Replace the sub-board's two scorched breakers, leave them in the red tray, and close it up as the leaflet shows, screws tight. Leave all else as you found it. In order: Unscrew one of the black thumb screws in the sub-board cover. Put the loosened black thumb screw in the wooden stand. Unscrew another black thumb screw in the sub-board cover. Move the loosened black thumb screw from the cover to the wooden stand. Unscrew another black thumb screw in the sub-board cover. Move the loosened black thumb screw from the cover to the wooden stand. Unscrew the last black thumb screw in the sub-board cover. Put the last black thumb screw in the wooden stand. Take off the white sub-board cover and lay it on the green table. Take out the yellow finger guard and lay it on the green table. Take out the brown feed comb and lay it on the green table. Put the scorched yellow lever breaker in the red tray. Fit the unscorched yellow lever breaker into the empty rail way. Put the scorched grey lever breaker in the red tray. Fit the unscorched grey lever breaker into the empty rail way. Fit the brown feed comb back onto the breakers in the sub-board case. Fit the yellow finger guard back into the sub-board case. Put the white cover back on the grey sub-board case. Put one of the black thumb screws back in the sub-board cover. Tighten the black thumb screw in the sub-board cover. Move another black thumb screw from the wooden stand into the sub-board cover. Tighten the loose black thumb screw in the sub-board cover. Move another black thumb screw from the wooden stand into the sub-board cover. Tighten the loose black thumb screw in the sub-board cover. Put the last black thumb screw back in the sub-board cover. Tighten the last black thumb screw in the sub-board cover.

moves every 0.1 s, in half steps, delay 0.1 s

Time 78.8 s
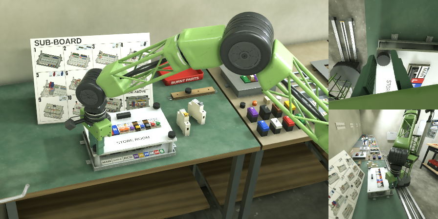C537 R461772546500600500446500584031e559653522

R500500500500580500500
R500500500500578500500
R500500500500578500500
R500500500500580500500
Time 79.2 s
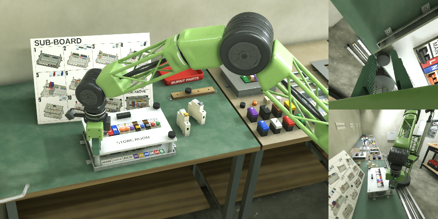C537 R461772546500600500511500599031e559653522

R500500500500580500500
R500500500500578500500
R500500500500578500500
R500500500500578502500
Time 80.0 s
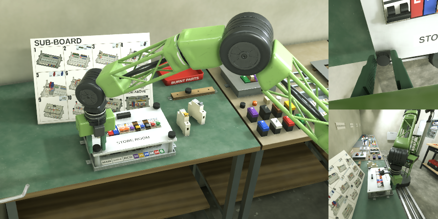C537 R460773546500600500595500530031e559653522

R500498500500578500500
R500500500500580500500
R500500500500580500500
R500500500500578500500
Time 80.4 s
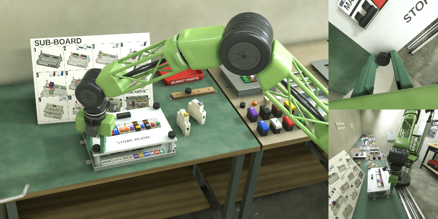C537 R461772546500600500593500463031e559653522

R500502500500578500500
R500500500500580500500
R500500500500580500500
R500500500500578502500
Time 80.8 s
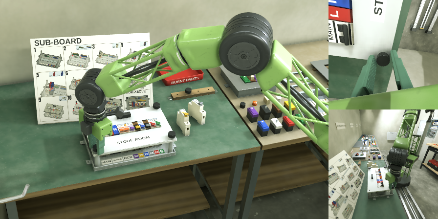C537 R461772546501600500555499416031e559654522

R500500500500578502500
R500498500500578500500
R500500500500574500500
R500502500500546500500
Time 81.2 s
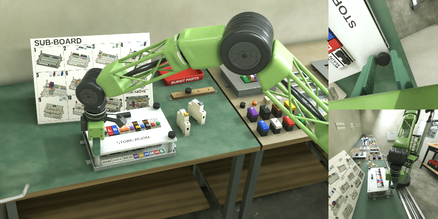C537 R460773545500600500499500400031e559653522

hold
hold
hold
R500498500500466500479
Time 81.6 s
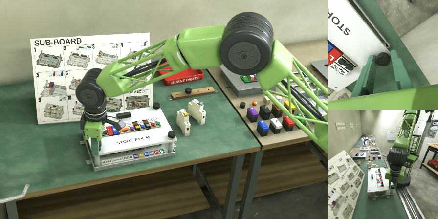C537 R461773546500600500493500400031e559653522

R500500500500432500500
R500500500500422500500
R500500500500422500500
R500500500500422500500
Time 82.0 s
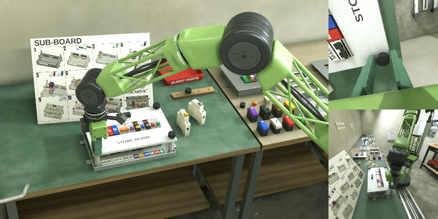C537 R460773546500600500547500412028e559653522

R500500500500420500500
R500500500500420500500
R500500500500422500500
R500500500500422500500
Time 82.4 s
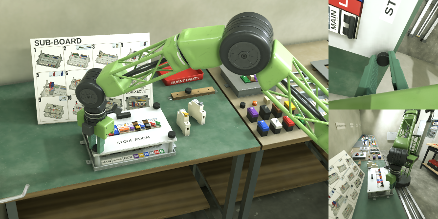C537 R460773546500600500589500454022e559653522

R500500500500420500500
R500500500500420500500
R500500500500422500500
R500500500502422500500
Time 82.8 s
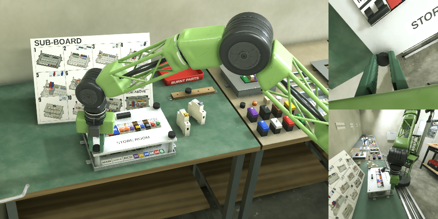C537 R460773546500600500599500513022e559654522

R500500500502420500500
R500500500500420500500
R500500500500422500500
R500500500500422500500
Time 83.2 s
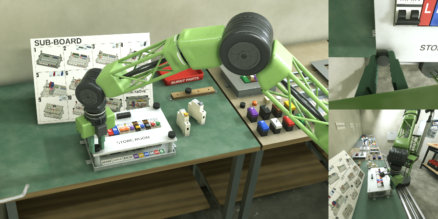C537 R460772546500600500574500568022e559653522

R500500500500420500500
R500500500500420500500
R500500500500422500500
R500500500500422500500
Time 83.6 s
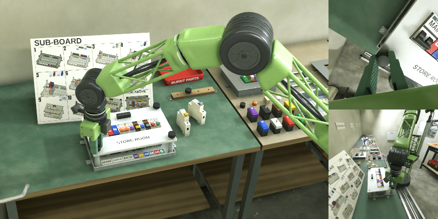C537 R460772546500600500522500598022e559653522

R500500500500420500500
R500500500500420500500
R500500500500422500500
R500500500500422500500
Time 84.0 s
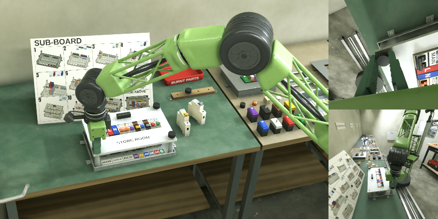C537 R460772546500600500469500595022e559653522

R500500500502420500500
R500500500502420500500
R500500500500422500500
R500500500500422500500
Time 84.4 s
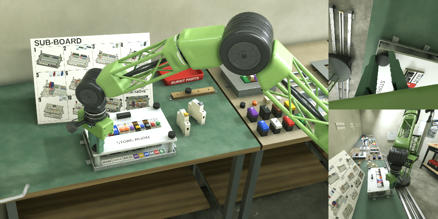C537 R460772546500600500416500554022e559653522

R500500500502420500500
R500500500500420500500
R500500500500422500500
R500500500500422500500
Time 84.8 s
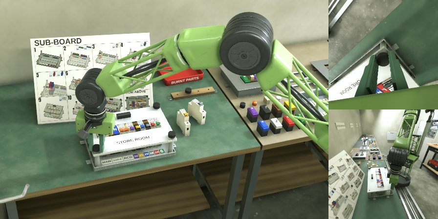C537 R460772546500600500400500496022e559653522

R500500500500420500500
R500500500500420500500
R500500500500422500500
R500500500500422500500
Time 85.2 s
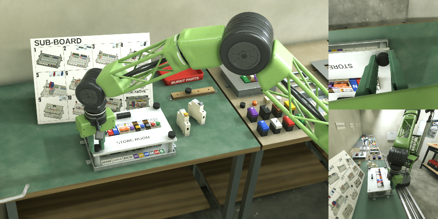C537 R460772546500600500420500439022e559653522

R500500500500420500500
R500500500500426500510
R500500500500456500508
R500500500500484500500
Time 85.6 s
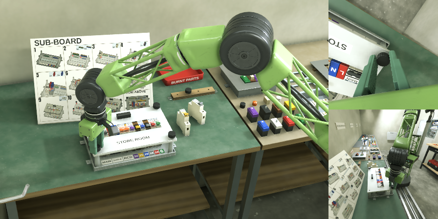C537 R460772546500600500459500409032e559653522

hold
hold
hold
R500500500500536500500
R500500500500568500500
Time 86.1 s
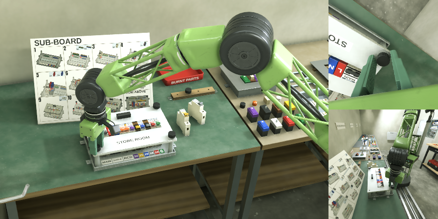C537 R460772546500600500457500410031e559653522

R500500500500578500500
R500500500500580500500
R500500500500580500500
R500500500500578500500
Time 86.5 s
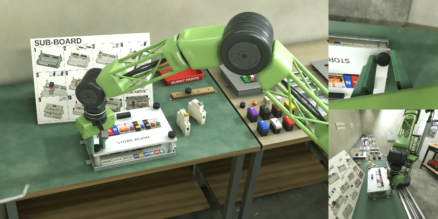C537 R460772546500600500413500450031e559653522

R500500500500578500500
R500500500500580500500
R500500500500580500500
R500500500500578500500
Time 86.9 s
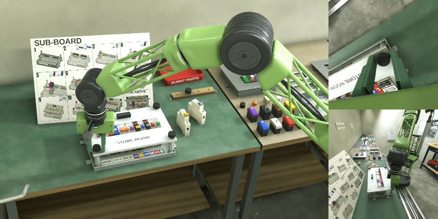C537 R461772546500600500400500509031e559653522

R500500500500578500500
R500500500500578500500
R500500500500578500500
R500500500500580500500
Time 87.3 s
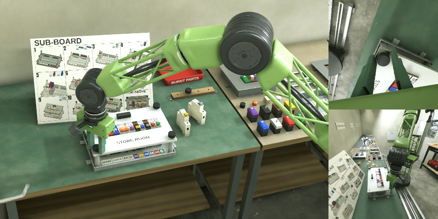C537 R461772546500600500423500564031e559653522

R500500500500580500500
R500500500500578500500
R500500500500578500500
R500500500500580500500
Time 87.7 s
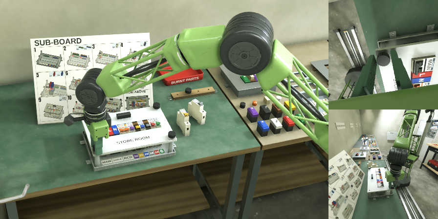C537 R461772546500600500466500594031e559653522

R500500500500580500500
R500500500500578500500
R500500500500578500500
R500500500500578500500
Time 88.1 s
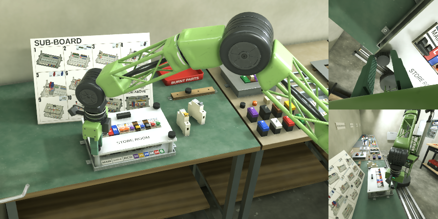C537 R461772546500600500534500594031e559653522

R500500500500580500500
R500500500500580500500
R500500500500578500500
R500500500500578500500
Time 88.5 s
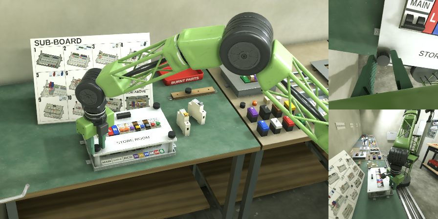C537 R461772546500600500582500558031e559653522

R500500500500580500500
R500500500500580500500
R500500500500578500500
R500500500500578500500
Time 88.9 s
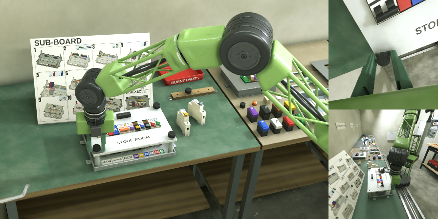C537 R461772546501600500600499500031e559654522

R500500500500578500500
R500500500500578500500
R500500500502580500500
R500500500502580500500
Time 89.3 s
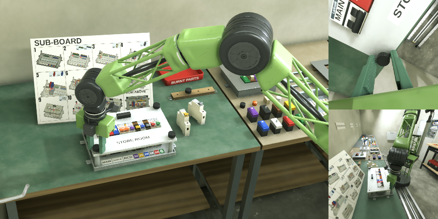C537 R461772546501600500582499443031e559654522

R500500500500578502500
R500500500500578502500
R500500500500580500500
R500500500500580500500
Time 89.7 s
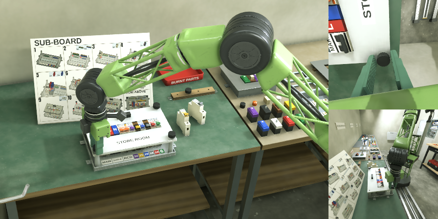C537 R461772546500600500535500406031e559653522

R500500500500572500500
R500500500500544500500
R500500500500516500500
R500500500
